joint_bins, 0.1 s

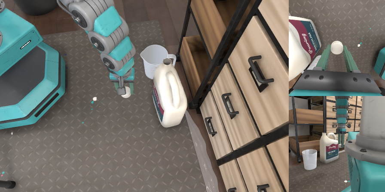R joints 7 13 -36 21 69 17 -125, 531 212 210, 0 0 -100, -83 -55 0, 40. Torso joints 98. Camera 815 -47 917, -27 36 -89, 82 58 -1

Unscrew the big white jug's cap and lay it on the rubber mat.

113 135 144 131 106 120 141 95 130
